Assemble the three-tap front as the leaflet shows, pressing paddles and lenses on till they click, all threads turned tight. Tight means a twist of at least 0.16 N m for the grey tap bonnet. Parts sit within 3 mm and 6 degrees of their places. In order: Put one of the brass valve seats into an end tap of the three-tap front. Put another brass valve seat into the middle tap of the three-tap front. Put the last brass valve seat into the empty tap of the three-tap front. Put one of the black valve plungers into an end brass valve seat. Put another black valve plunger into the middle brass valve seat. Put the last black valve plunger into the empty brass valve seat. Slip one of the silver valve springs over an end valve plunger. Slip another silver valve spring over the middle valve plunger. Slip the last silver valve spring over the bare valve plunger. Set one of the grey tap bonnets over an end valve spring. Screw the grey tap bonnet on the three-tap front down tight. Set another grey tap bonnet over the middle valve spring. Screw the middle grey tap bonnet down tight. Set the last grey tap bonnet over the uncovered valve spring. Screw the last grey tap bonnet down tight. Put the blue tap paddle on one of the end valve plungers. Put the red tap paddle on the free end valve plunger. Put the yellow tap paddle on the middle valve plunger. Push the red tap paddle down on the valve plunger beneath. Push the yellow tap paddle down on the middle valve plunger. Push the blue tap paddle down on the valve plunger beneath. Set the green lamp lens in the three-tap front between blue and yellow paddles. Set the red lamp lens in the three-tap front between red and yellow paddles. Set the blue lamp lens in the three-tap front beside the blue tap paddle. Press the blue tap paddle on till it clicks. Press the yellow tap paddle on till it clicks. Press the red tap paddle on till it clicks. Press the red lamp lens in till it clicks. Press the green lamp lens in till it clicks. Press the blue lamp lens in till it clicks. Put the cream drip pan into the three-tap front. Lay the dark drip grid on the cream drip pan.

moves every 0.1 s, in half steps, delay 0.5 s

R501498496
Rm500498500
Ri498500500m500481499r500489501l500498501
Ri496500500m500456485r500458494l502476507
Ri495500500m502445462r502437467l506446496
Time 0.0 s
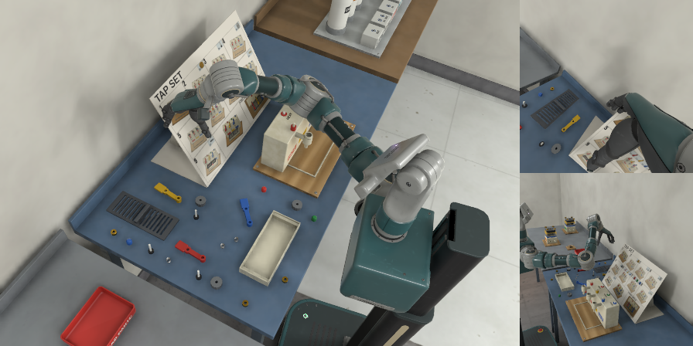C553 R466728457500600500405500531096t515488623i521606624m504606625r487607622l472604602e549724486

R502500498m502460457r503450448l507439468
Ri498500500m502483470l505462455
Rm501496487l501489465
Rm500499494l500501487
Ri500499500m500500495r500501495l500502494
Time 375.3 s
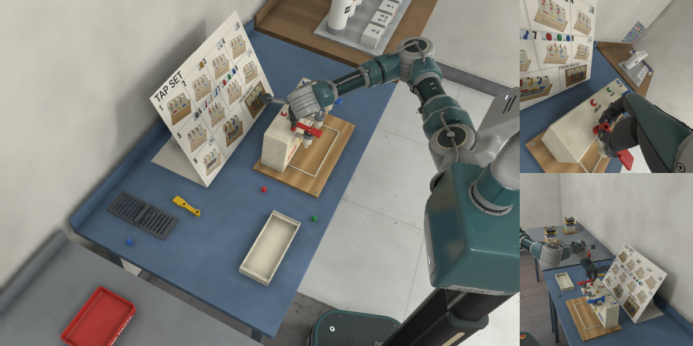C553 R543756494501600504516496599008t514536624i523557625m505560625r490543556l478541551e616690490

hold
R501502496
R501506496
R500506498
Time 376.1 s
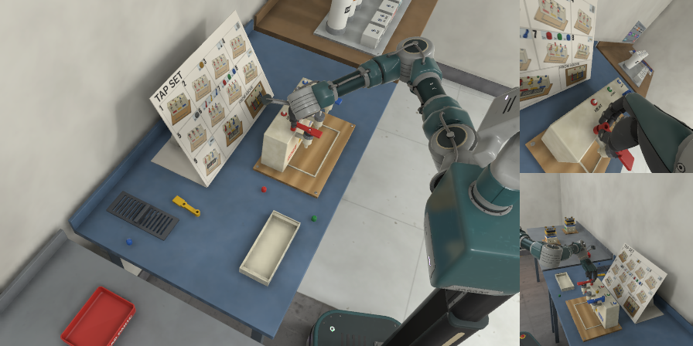C553 R543757494501600504516496599008t514536624i523557625m505560625r490543556l478541551e616690490

Rt500498500i499502500m500501500
Rt500498500i499502500m500502500
Rt500495500i500507500m500505500r500499501l500499501
R502498498t501495500i500507500m501506500r500500503l501497503
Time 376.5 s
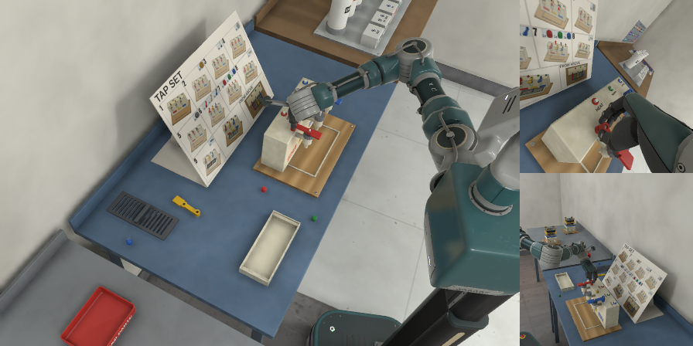C553 R543758494501600504516496599009t514535624i524558625m505561625r490543556l478541551e615691490

Rr500499505l500499504
Ri500501500m501500500r500499503l501499503
Rm500498500r500497504l501500505
Rr500499504
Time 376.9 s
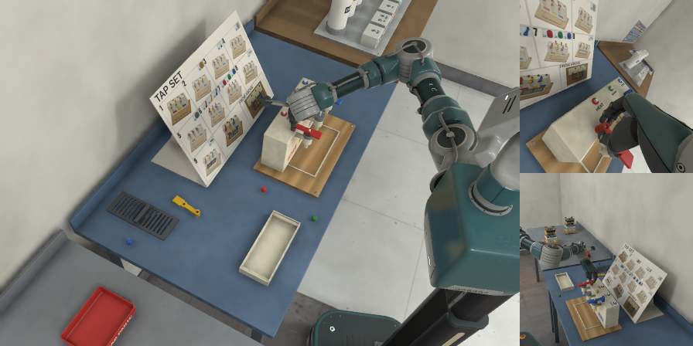C553 R543758494501600503515496599017t514532624i523562625m505564625r490543556l478541551e615691490

Rr500499505l501500503
Rr500500502l500500502
Rr500500502
Rl500500501 B501499501
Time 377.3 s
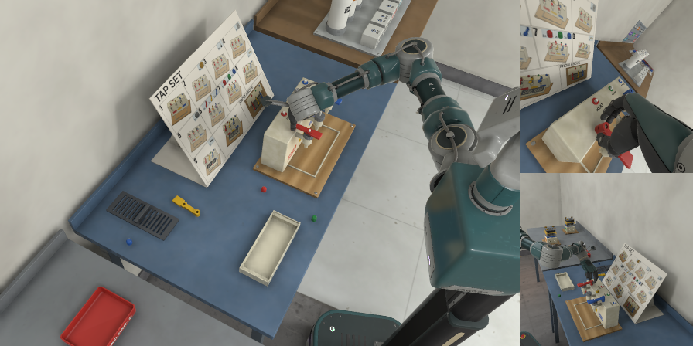C553 R543758494501600503515496599024t515528624i523567625m506568625r490542560l478539555e615691490

B503495509
B509488525
B515480543
B521473557
